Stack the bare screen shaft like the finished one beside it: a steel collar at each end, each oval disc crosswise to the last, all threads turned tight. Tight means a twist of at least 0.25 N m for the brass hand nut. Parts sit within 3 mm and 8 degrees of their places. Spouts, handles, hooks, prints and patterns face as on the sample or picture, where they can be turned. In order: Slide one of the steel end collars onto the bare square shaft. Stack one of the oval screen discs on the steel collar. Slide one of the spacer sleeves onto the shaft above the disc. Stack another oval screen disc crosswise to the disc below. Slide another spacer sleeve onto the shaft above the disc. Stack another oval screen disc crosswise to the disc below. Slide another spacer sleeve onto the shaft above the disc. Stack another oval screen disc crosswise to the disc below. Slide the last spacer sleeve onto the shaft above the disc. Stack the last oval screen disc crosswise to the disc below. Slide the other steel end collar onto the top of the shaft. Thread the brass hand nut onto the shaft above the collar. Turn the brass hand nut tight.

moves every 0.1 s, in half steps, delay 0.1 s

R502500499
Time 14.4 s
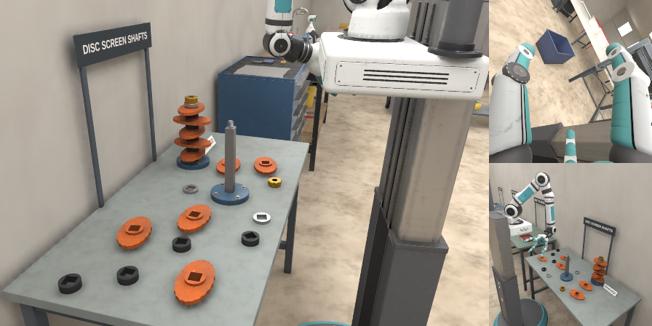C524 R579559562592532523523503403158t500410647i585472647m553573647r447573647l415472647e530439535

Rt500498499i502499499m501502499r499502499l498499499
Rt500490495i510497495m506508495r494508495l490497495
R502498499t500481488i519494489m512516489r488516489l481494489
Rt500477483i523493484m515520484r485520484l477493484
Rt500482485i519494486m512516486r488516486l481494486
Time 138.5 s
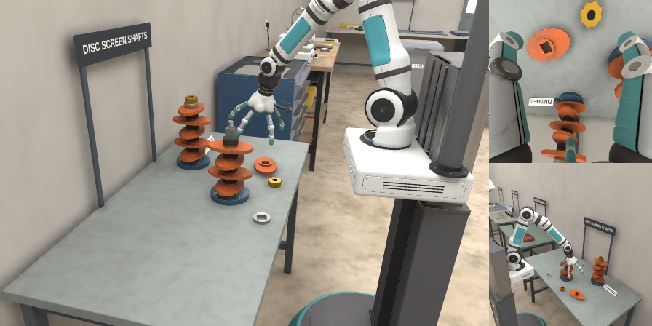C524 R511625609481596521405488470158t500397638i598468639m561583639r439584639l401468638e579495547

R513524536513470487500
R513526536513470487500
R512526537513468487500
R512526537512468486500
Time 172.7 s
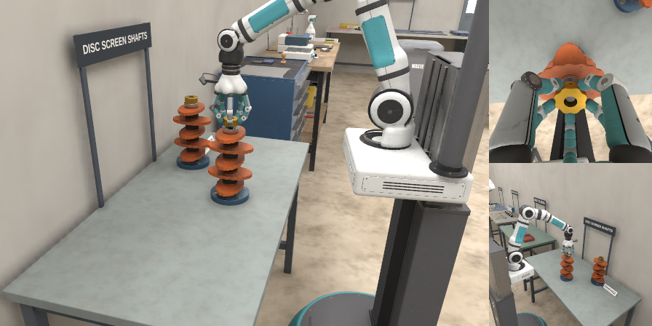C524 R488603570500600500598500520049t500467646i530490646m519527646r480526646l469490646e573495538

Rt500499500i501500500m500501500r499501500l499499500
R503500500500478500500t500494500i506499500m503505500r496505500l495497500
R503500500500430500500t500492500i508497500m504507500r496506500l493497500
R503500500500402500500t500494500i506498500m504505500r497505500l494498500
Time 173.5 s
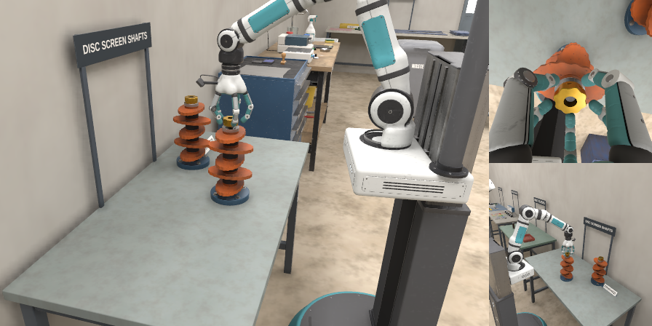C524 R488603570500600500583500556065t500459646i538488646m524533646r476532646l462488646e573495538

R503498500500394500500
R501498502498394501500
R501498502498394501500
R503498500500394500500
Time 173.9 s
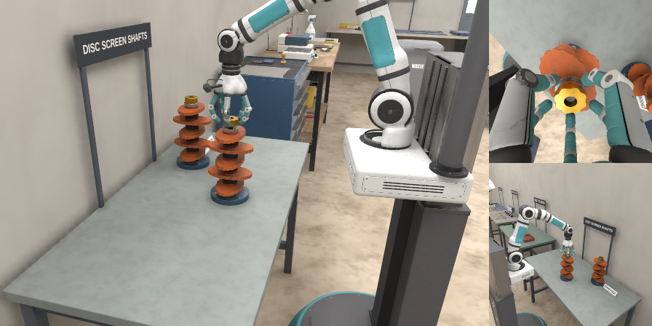C524 R488603570500600500509500600065t500460647i539487647m524533646r476533647l462488647e573495538

R503500500500394500500
R503500500500394500500
R501498502500394500500
R503498500500394500500
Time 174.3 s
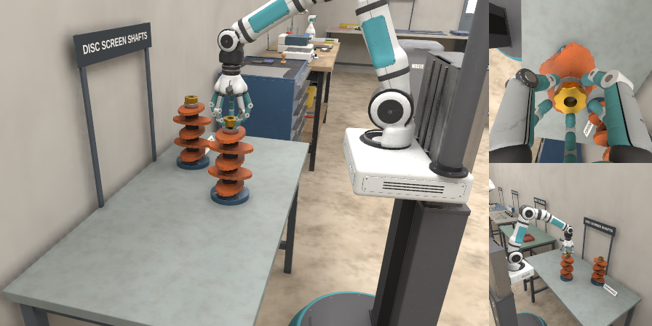C524 R488604570500600500435500576065t500460647i539487647m524533646r476533647l462488647e573495538

R503498500500396500500
R503498500501396502500
R501498502501394502500
R503498500500394500500
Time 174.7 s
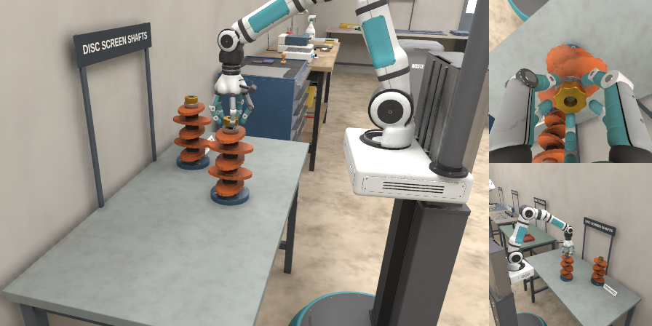C524 R488603570500600500400500509065t500460647i539487647m524533646r476533647l462488647e573495538

R503498500500394500500
R503498500500394500500
R503498500502394499500
R501498502502394499500
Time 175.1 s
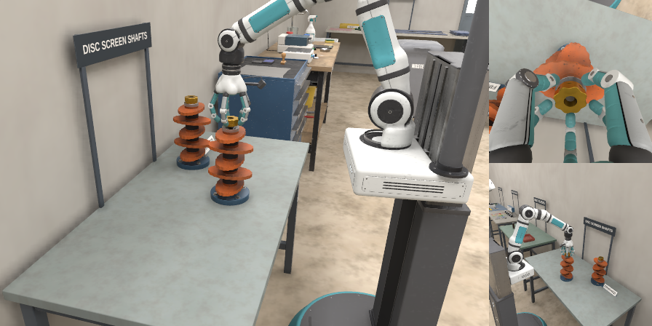C524 R488603570500600500424500435065t500460647i539487647m524533646r476533647l462488647e573495538

R501500502500394500500
R503498500500394500500
R503498500500394500500t500504500i496501500m499498500r502497500l503501500
R503498500500394500500t500507500i493502500m497495500r504494500l506502500
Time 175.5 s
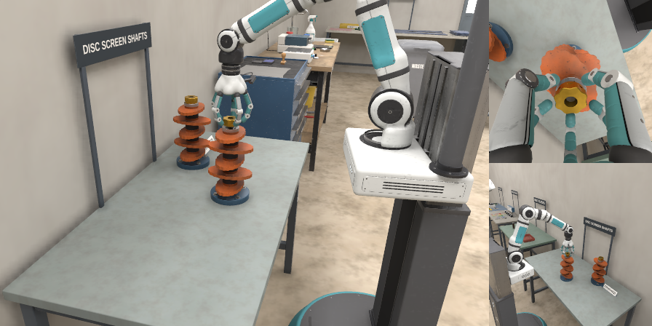C524 R488604570500600500492500400065t500460647i539487647m524533646r476533647l462488647e573495538

R501498502500394500500t500507500i490503500m495493501r506492500l509503500
R501498502498394501500t500505500i494502500m494492501r503495500l505502500
R503498500498408501500t500505500i495502500m497496500r503495500l505502500
R503498500501448502500t500503500i497501499m498497499r502498499l502501500
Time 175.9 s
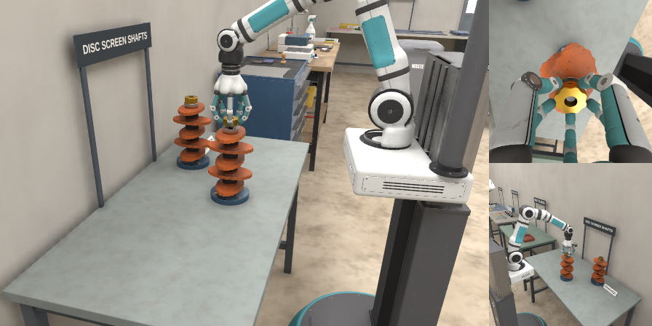C524 R488603570500600500566500424050t500467647i532490647m520527647r480527647l469490647e573495538

R503498500501482502500t500512495i483505492m491485492r511486492l517506493
Rt500520489i471509484m483475484r518476484l528509484
Rt500520489i471509484l528509484
R501498502500514500500t500519491i473509486m485477486r517478486l526508486
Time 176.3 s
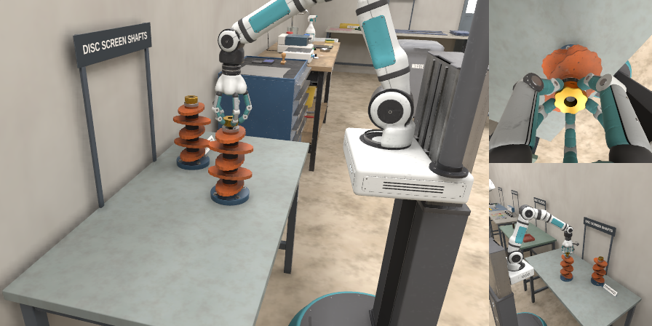C524 R488604570500600500582500442046t500469646i529490646m518526646r482525646l470491646e573495538

R501496502500554500500t500521490i470510483m483474484r518476484l529508484
R503496500500588500500t500523488i468511480m481472481r519473481l532509481
R503496500500604500500l532508481
R503496500500606500500i468511481m482473482r519473482
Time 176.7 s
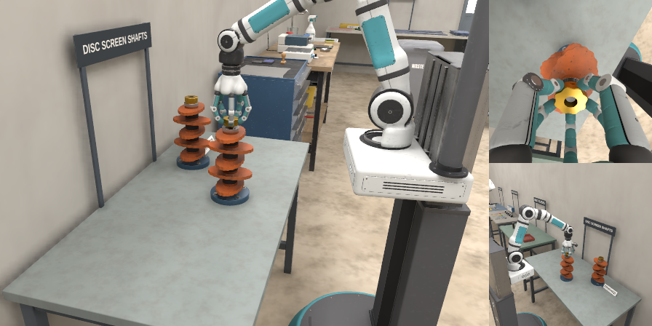C524 R488604570500600500564500423045t500470646i529490646m518526646r482525646l471491646e573495538

R503496500498606501500
R503496500498606501500
R503496500500608500500
R503496500500608500500
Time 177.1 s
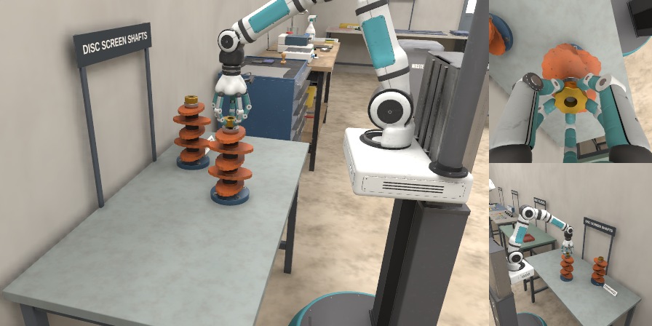C524 R488604570500600500481500402045t500470646i529490646m518525646r482524646l471491646e573495538

R503496500500606500500
R503496500500606500500i469512481
R503496500500606500500
R503496500498606501500
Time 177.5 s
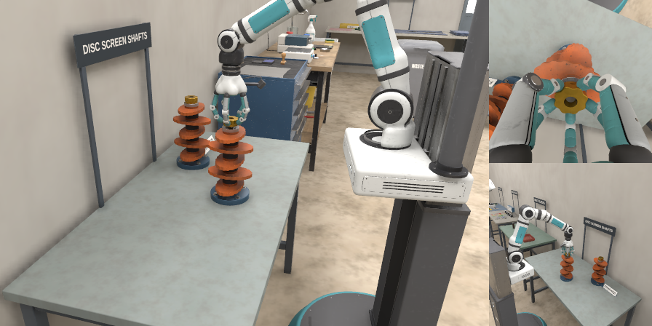C524 R488604570500600500423500437045t500470646i529490646m518525646r482524646l471491646e573495538

R503494500498606501500
R501494502500606500500
R500494500500608500500
R502494499500608500500
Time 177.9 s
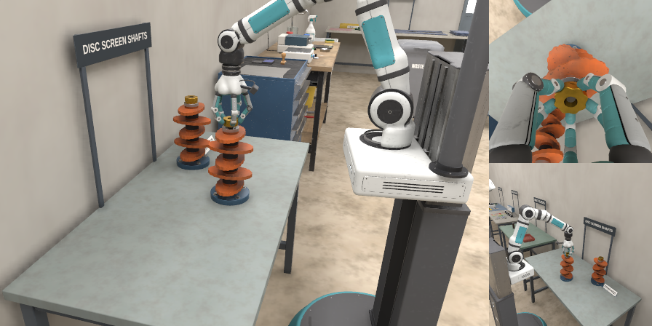C524 R488604570500600500402500520045t500470646i529490646m518526646r482524646l471491646e573495538

R501494502500606500500
R501494502501606502500i469513481l532507481
R501494502501606502500
R501494502498606501500
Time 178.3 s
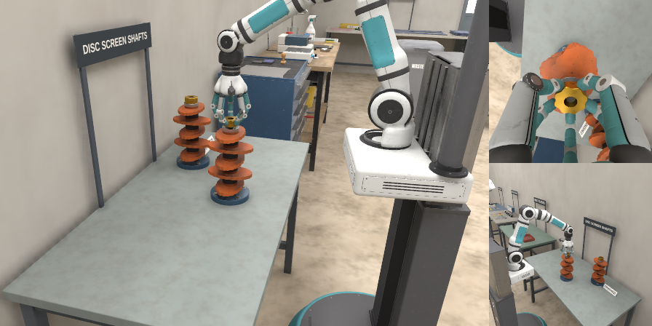C524 R488604570500600500446500584045t500470646i529490646m518525646r482524646l471491646e573495538

R501494502498606501500
R501494502500608500500
R501494502500608500500
R501494502501606502500
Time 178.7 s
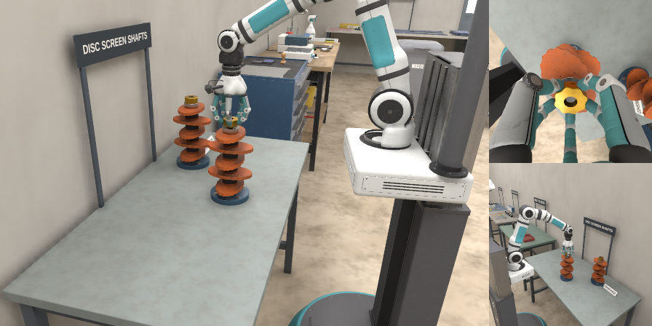C524 R488604570500600500522500598045t500470646i529490646m518526646r482524646l471491646e573495538

R501494502501606502500t500517492i476510487m487478488r515479488l525506487
R501494502500606500500t500506498i491504497m495492497r505493497l509502497
R501494502500606500500t500499500i500500501m500500501r500500501l500500501
R501494502500606500500i501500500m500501500r500500499l499500500
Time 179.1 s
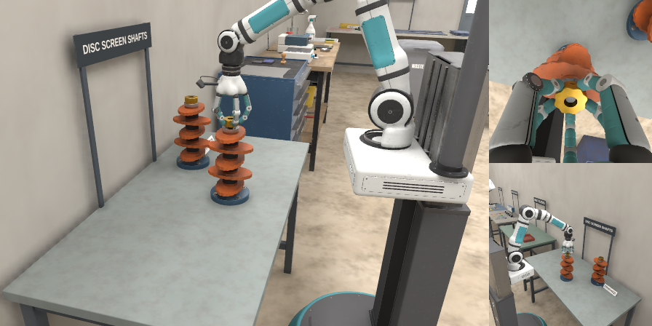C524 R488604570500600500585500553046t500469646i529490646m518526646r481525646l470491646e573495538

R503494500500604500500t500499499m500500499r500500499
R503498500500570500500i501500499m500500499r500500499l500499499
R503502500501522502500t500497500i502500499m502502499r499501499l499499499
R503504500501466502500t500494500i507498499m504505499r496505499l495497499
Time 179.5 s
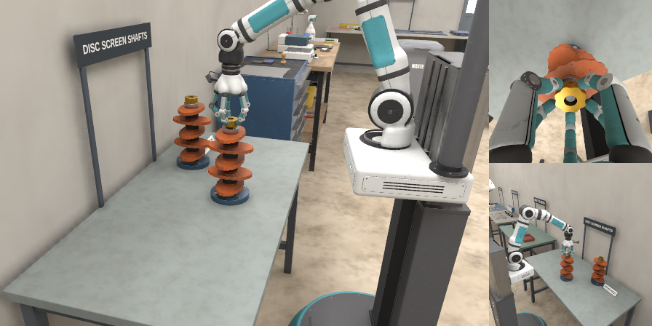C524 R488603570500600500599500488050t500467646i531489647m519527647r480527647l468490647e573495538

R503502500500422500500t500494501m504505500r495506500l494497500
R503500500499400498500i505498500m503503500r497505500l496498500
R503498500500394500500m502501501r499502501
R503498500500394500500
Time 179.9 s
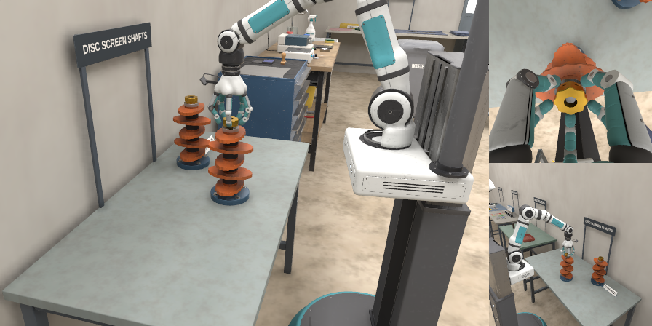C524 R488604570500600500594500533062t500461646i537488646m522532646r476532646l463488646e573495538

R503498500500394500500
R503498500500394500500
R503498500500394500500
R501498502500394500500
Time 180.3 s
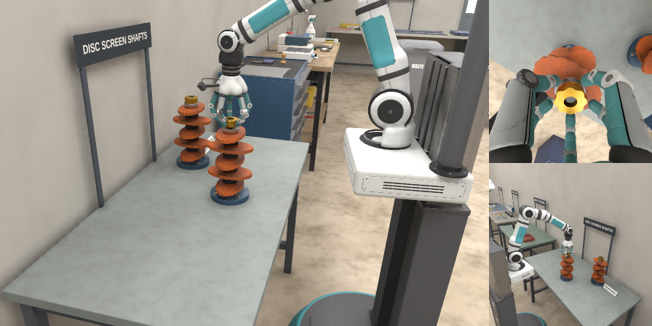C524 R488604570500600500543500590063t500461647i538487646m523532647r476532647l463488646e573495538

R501498502500394500500
R503498500500396500500
R503498500500396500500
R503498500500394500500
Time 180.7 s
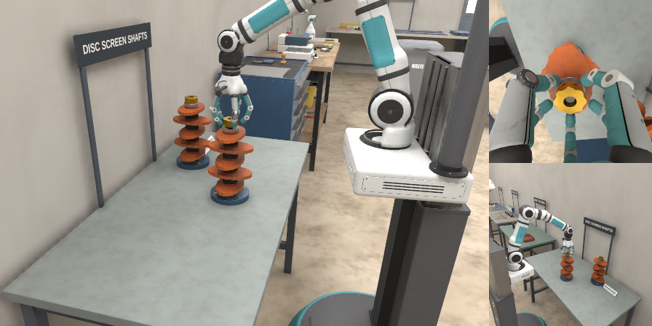C524 R488604570500600500466500594063t500461647i538487646m523532647r477532647l463488646e573495538

R501500502500394500500
R501500502500394500500
R503498500500394500500
R503498500500394500500
